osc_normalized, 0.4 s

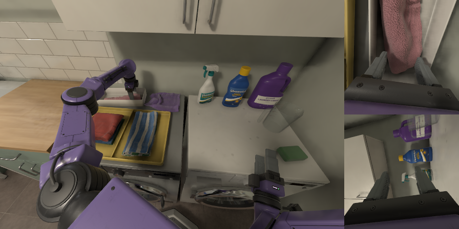R 463 -133 150, 97 19 17, 17 4 -99, 59. L 560 636 61, 7 17 -98, 85 51 15, 65. Base. Head 32 46. Camera 118 43 573, 59 37 -72, 53 -85 0

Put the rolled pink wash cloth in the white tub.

[0.000, 0.000, 0.000, 0.000, 0.000, 0.000, -0.26, -0.117, 0.152, 0.177, 0.079, -0.030, 0.015, -0.65, 0.000, 0.000, 0.000, 0.000, 0.000]
